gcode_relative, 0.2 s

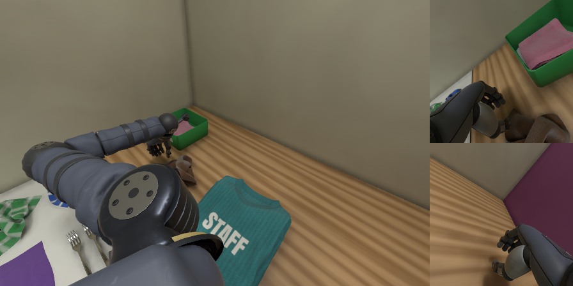R 420 -321 87, 26 -4 -97, 96 -13 26, 28, tips 15 25 124, 21 69 126, 4 69 125, -13 69 122, -28 71 109. L 144 684 77, 3 -6 -100, 45 -89 7, 30, tips 15 -25 124, 21 -69 125, 4 -70 125, -12 -70 121, -27 -71 110. Base. Head 63 39. Camera 89 76 597, 35 69 -63, 89 -45 0

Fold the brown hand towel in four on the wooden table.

T1 G91 G1 X0.0 Y0.0 Z0.0 A0.0 B0.0 C0.0 S28.3
T2 G91 G1 X-0.9 Y1.2 Z-15.5 A0.0 B0.0 C-1.1 S29.9
